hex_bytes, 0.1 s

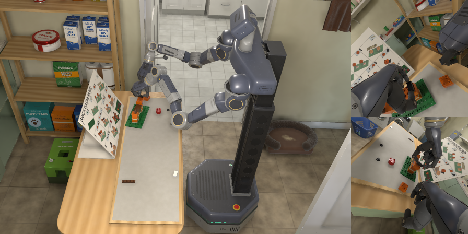R -122 1329 1749, 0 100 0, -34 0 -94, 19, tips 17 23 106, 17 71 107, 6 43 75, -10 40 66, -21 39 60. L -152 1292 1581, 0 100 0, 98 0 -19, 16, tips 17 -25 107, 18 -67 109, 6 -45 65, -10 -42 58, -21 -41 52. Base. Camera 2253, 3 67 74, 100 -4 0

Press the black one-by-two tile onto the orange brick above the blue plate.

800800800800800800CD3800800800800800800800800800800800800800800800800800800800800800FEB800800800800800800800800800800800800800800800800800800
